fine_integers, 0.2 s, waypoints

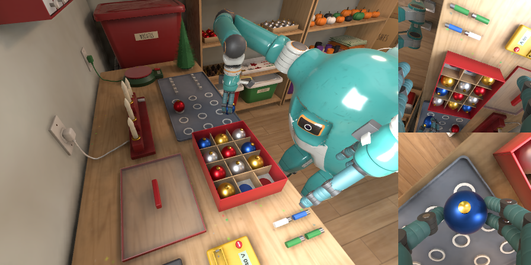R 367 -193 88, 1 0 -100, 56 83 1, 45, tips 0 -32 145, 12 31 147, -12 31 146. L 370 252 221, 9 -24 -97, 95 33 1, 126, tips 0 75 145, 12 -74 147, -12 -74 147. Base. Camera 655 364 534, -20 -70 -69, -95 30 -4
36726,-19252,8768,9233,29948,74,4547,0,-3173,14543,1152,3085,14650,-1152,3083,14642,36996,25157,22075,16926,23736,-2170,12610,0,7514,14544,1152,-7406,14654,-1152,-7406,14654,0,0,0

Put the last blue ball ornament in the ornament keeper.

37025,-19199,10268,9231,29949,72,3077,0,-2420,14410,1152,2452,14557,-1152,2540,14556,36984,25135,22094,16926,23735,-2169,12610,0,7514,14544,1152,-7406,14654,-1151,-7406,14654,0,6,0
